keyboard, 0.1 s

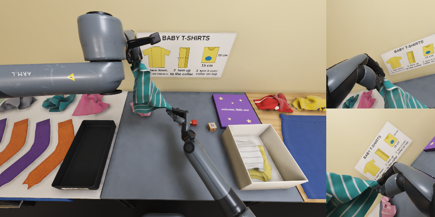R 34 528 450, -84 -9 54, 54 -7 84, 0, tips 16 40 124, 24 51 125, 6 49 125, -13 48 121. L -82 241 429, 18 91 39, 25 34 -91, 0, tips 16 -46 120, 24 -57 124, 6 -58 124, -13 -52 121. Base. Head 0 49. Camera 738, 0 75 66, 100 0 0

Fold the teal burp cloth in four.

R> d4 r6 s2 k1 q1 l3 L> a10 f6 s1 e1 l1
